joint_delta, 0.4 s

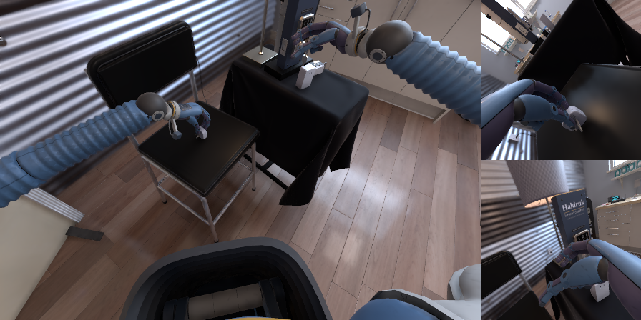R joints 53 73 -37 123 57 -35 94, 726 -307 966, 35 80 -49, 93 -35 10, 71, tips 15 -2 142, 24 84 142, 6 85 142, -9 32 70. L joints 65 40 -70 108 57 -45 4, 731 24 663, 17 -15 -97, -50 84 -22, 19, tips 15 -27 145, 24 -62 143, 6 -60 143, -10 -36 58. Torso joints 221. Camera 144 -17 1249, 57 -13 -81, -18 -98 3

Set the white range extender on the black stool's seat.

R500500500500500500500501t500500500i500500500m500500500r500500500 L485500499493489521494485t502477498i498513496m500513494r500500500
